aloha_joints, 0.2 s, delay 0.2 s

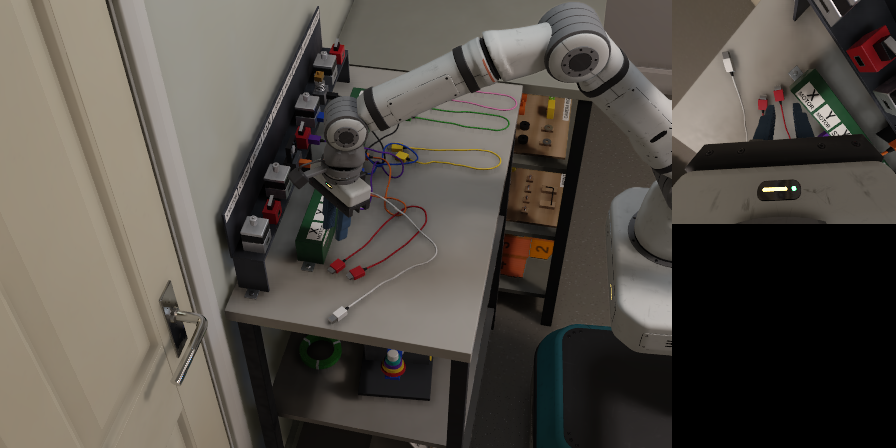R joints -13 33 81 7 57 -37, 675 162 93, 12 13 -99, 73 -68 0, 25. Torso joints 400. Base. Camera 438 1260 1314, 14 -66 -73, -99 -15 -6
[-0.224, 0.584, 1.416, 0.116, 1.003, -0.652, 0.23, 0.400, 0.000, 0.000, 0.000]

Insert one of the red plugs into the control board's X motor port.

[-0.238, 0.603, 1.443, 0.136, 0.972, -0.773, 0.23, 0.400, 0.000, 0.000, 0.000]
